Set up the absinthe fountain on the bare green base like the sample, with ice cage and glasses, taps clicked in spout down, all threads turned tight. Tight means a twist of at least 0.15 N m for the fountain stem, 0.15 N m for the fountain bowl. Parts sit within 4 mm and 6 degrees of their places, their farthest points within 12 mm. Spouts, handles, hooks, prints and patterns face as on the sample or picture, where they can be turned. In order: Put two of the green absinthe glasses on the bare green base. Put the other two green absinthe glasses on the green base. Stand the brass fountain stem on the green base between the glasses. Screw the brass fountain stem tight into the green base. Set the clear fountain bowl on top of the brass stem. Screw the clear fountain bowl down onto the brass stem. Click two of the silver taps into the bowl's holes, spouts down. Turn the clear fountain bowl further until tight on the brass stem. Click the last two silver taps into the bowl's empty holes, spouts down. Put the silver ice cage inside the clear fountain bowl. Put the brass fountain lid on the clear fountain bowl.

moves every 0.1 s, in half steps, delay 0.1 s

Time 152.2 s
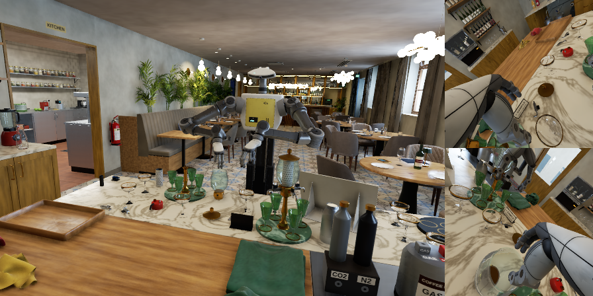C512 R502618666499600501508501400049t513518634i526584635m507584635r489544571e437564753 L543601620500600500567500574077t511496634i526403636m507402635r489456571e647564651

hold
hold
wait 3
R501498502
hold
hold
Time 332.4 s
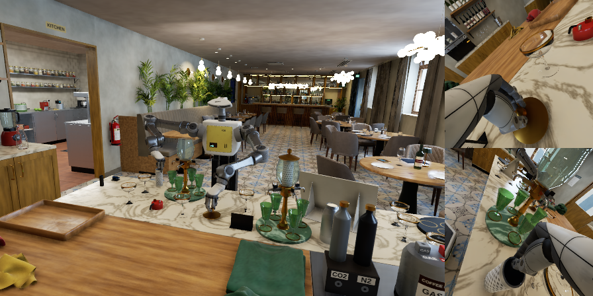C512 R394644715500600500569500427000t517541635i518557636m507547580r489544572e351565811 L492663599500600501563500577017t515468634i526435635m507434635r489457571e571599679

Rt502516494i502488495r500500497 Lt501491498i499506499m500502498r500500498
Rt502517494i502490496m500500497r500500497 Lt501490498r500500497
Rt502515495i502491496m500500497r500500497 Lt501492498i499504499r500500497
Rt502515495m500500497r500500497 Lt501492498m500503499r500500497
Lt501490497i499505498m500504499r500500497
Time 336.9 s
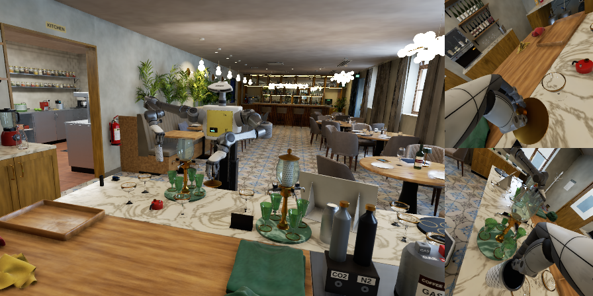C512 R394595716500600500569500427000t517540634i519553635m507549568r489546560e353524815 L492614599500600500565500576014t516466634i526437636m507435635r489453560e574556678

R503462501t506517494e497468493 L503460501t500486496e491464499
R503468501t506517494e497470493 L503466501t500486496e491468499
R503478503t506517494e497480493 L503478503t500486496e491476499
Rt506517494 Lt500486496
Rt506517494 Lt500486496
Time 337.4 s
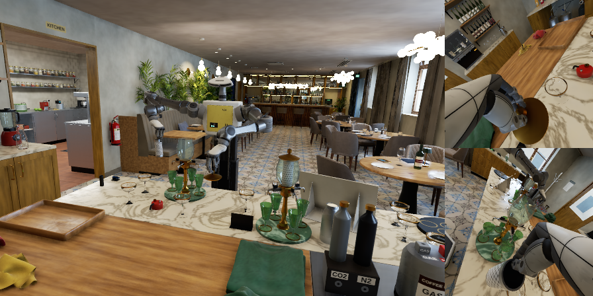C512 R394587716500600500569500427000t517540634i519553635m507549568r489546560e352515815 L492606599500600500565500576014t516466634i526437636m507435635r489453560e574547678

R503496501t506517494 Lt500486496
Rt506517494 Lt500486496
Rt506517494 Lt500486496
R505492502t506517494 Lt500486496
R510478498t506517494 Lt500486496
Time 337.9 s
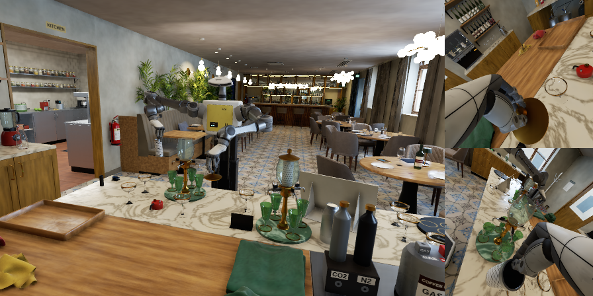C512 R393587715500600500569500427000t517540634i519553635m507549568r489546560e352515814 L492606599500600500565500576014t516466634i526437636m507435635r489453560e574547678

R518462491500504500500t506517494 Lt500486496
R526440483500508500500t506517494 Lt500486496
R534424478500510500500t506517494 Lt500486496
R539412474500514500500t506517494 Lt500486496
R539410474500516500500t506517494 Lt500486496m500504499
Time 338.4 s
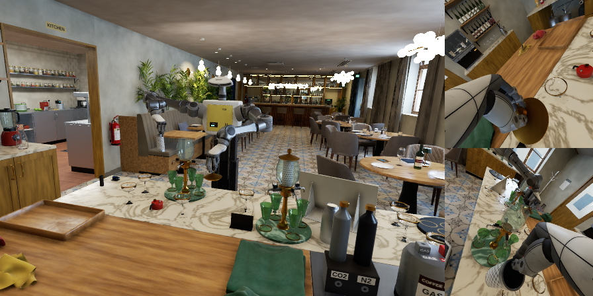C512 R398575712500600500565500424000t517540634i519553635m507549568r489546560e352514812 L492605599500600500565500576014t516466634i526437636m507435635r489453560e574547678

R539408474500518500500t506517494 Lt500487496
R542408471500518500500t506517494 Lt500487496
R545412467500520500500t506517494 Lt500487496i498510496
R552420462498520501500t506517494e504498421 Lt500487496
R560430457498520501500t506517494 Lt500487496
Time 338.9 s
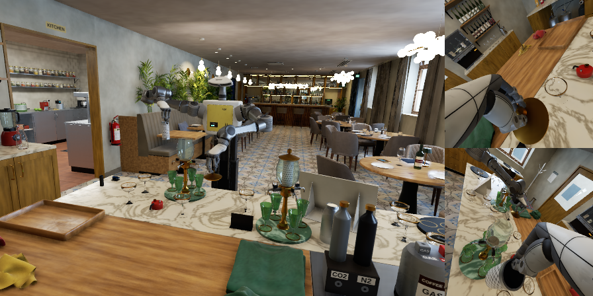C512 R409551703500600501551501414000t517540634i519553635m507549568r489546560e352513800 L492605599500600500565500576014t516466634i526437636m507435635r489453560e574547678

R569440451500520500500t506517494 Lt500486496
R576456447500520500500t506517494 Lt500486496i498509497
R579472443500518500500t506517494 Lt500486496
R580486441498516501500t506517494 Lt500486496
R580494441497516499500t506517494 Lt500486496
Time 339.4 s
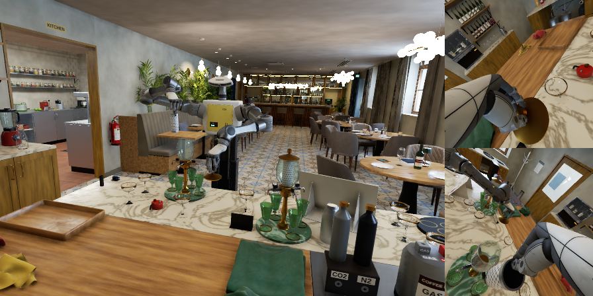C512 R427537688500600501534501406000t517540634i519553635m507549568r489546560e358512772 L492606599500600500565500576014t516466634i526437636m507435635r489453560e574547678

R577500444497514499500t506517494 L501494504t500486496
R567508452498510501500t506517494e548502419 Lt500486496
R543520472498506501500t506517494 Lt500486496
R520528490t506517494 Lt500486496
R504518500t506517494 Lt500486496
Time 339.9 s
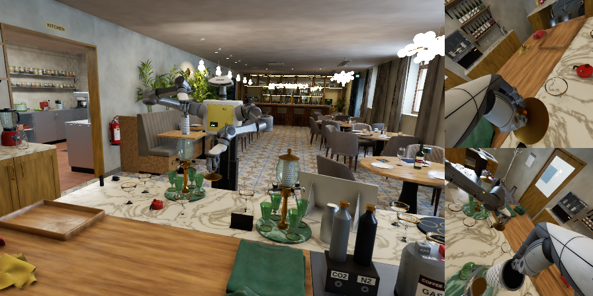C512 R445539674500600501523501403000t517540634i519553635m507549568r489546560e369513749 L492605599500600500565500576014t516466634i526437636m507435635r489453560e574547678

Rt506517494 Lt500486496
Rt506517494 Lt500486496
Rt506517494 Lt500486496
Rt506517494 Lt500486496
Rt506517494 Lt500486496
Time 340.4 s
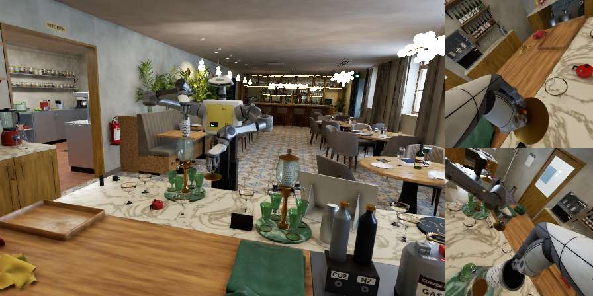C512 R446542674500600500523500403000t517540634i519553635m507549568r489546560e369514749 L492605599500600500565500576014t516466634i526437636m507435635r489453560e574547678

Rt506517494 Lt500486496
Rt506517494 Lt500486496
Rt506517494 Lt500486496
Rt506517494 Lt500487496
R499498503t506517494 Lt500487496
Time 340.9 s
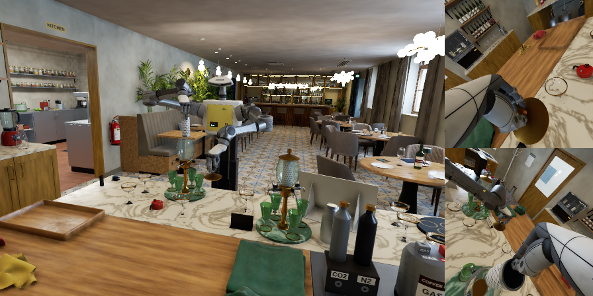C512 R446542674500600500523500403000t517540634i519553635m507549568r489546560e369514749 L492605599500600500565500576014t516466634i526437636m507435635r489453560e574547678

Rt506517494 Lt500486496
Rt506517494 Lt500487496
Rt506517494 Lt500487496
Rt506517494 Lt500487496
Rt506517494 Lt500487496
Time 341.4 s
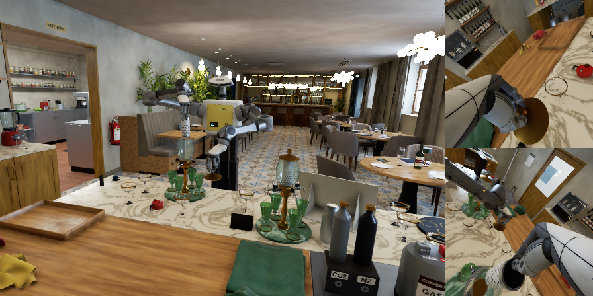C512 R445542673500600500523500403000t517540634i519553635m507549568r489546560e369514749 L492605599500600500565500576014t516466634i526437636m507435635r489453560e574547678

R499504509t506517494 Lt500487496
R500514515503500501500t506517494 Lt500487496
R499530520503500503500t506517494 Lt500487496
R498548518t506517494 Lt500487496
R498564512t506517494 Lt500487496i498510496
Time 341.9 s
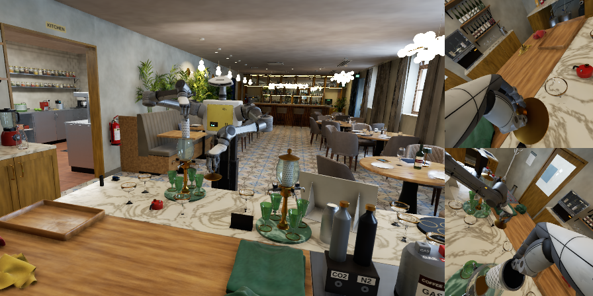C512 R445545676499600501523501403000t517540634i519553635m507549568r489546560e368516750 L492605599500600500565500576014t516466634i526437636m507435635r489453560e574547678

R500570506t506517494 Lt500487496
R501574504t506517494 Lt500487496
R501574504t506517494 Lt500486496m500504498
R501570504t506517494 Lt500486496
R501566504t506517494e499540498 Lt500486496e491502499
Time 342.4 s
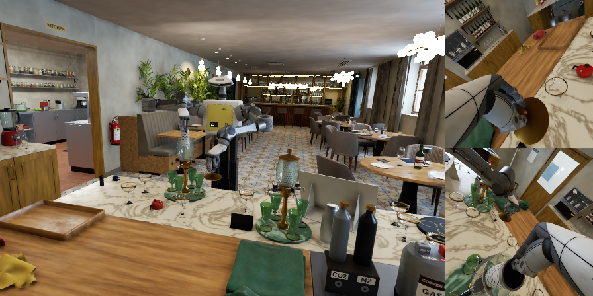C512 R444565677499600501523502403000t517540634i519553635m507549568r489546560e366528751 L492605599500600500565500576014t516467634i526438635m507435635r489453560e574547678

R501554504t506517494 Lt500486496
R503538503t506517494 Lt500486496
R501520504t506517494 Lt500486496
R501506502t506517494 Lt500486496
Rt506517494 Lt500486496
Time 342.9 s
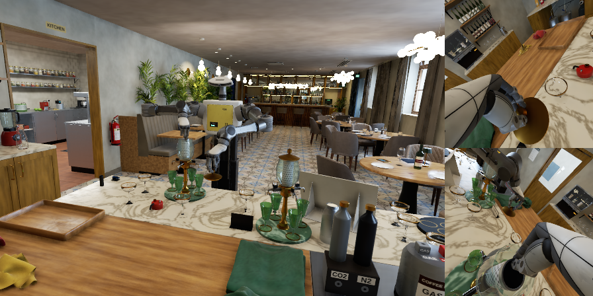C512 R445578677499600501523502403000t517540634i519553635m507549568r489546560e365536751 L492605599500600500565500576014t516467634i526438635m507435635r489453560e574547678

Rt506517494 Lt500486496
Rt506517494 Lt500486496
Rt506517494 Lt500486496
Rt506517494 Lt500486496
Rt506517494 Lt500486496
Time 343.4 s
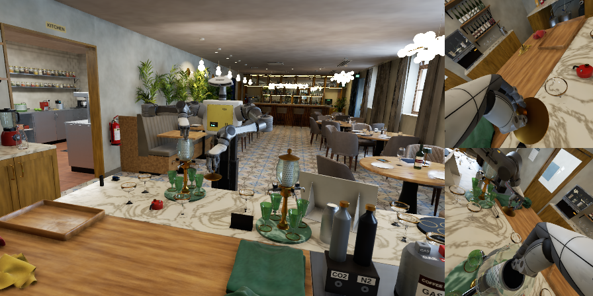C512 R445579677499600501523502403000t517540634i519553635m507549568r489546560e365536751 L492605599500600500565500576014t516467634i526438635m507435635r489453560e574547678

R501498504t506517494 Lt500486496
R500498506t506517494 Lt500486496
R498500507498500501500t506517494 Lt500486496
R497502510496500500500t506517494 Lt500486496
R499504513493500498500t506517494 Lt500486496
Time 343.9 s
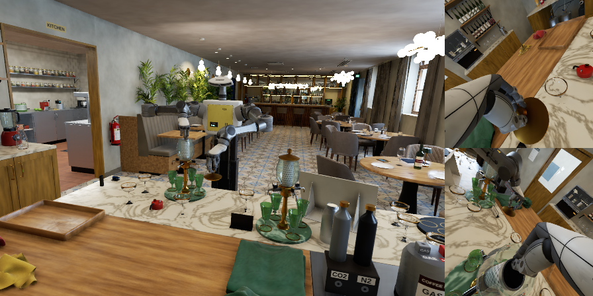C512 R444579677499600501523501403000t517540634i519553635m507549568r489546560e365536751 L492605599500600500565500576014t516467634i526438635m507435635r489453560e574547678

R499504513t506517494 Lt500486496
R500504506t506517494 Lt500486496
R501502502t506517494 Lt500486496
R501500504t506517494 Lt500486496
Rt506517494 Lt500486496
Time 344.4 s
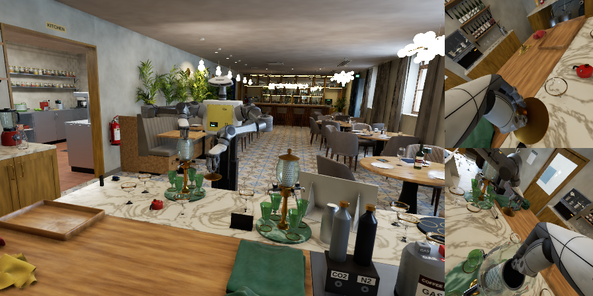C512 R444580679499600498523498403000t517540634i519554635m507549568r489546560e364538754 L492605599500600500565500576014t516467634i526438635m507435635r489453560e574547678

Rt506517494 Lt500486496
Rt506517494 Lt500486496i497510496
Rt506517494 Lt500486496
Rt506516494 Lt500486496
R501498502t503508498i500497499 Lt500486496
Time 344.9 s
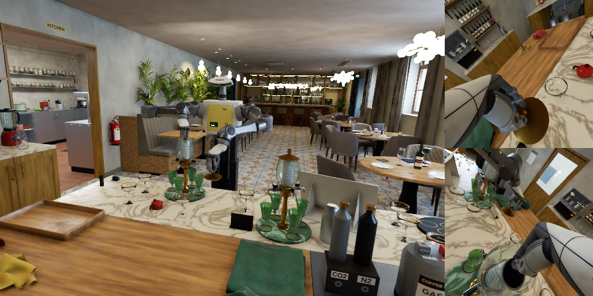C512 R444580679499600498523498403000t517540634i519554635m507549568r489546560e364539754 L492605599500600500565500576014t516467634i526438635m507436635r489453560e574547678

Rt500499500i500501500 Lt500486496
R501498504 Lt500486496
Lt500486496
Rt500500499i500502501 Lt500486496
Ri500503501 Lt500486496
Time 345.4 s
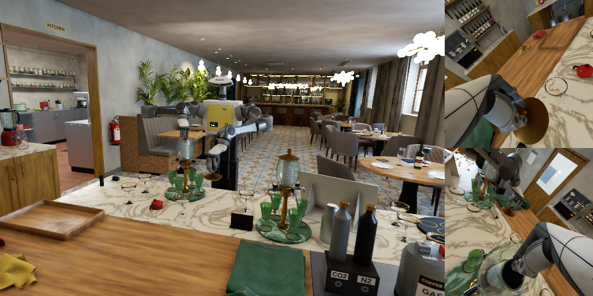C512 R444581679499600498523498403000t516538635i519554635m507549568r489546560e364539754 L492605599500600500565500576014t516467634i526438635m507436635r489453560e574547678

Rt499496499i499508501m500500501r500500501 Lt500486496
Rt499493500i498513500m500499506r500498505 Lt500486496
Rt499494500i497514499r500497507 Lt500486496
Rt500498501i499507499m500500506r500497507 Lt500486496
Rt500502500i499501499m500500503r500499506 Lt500486496
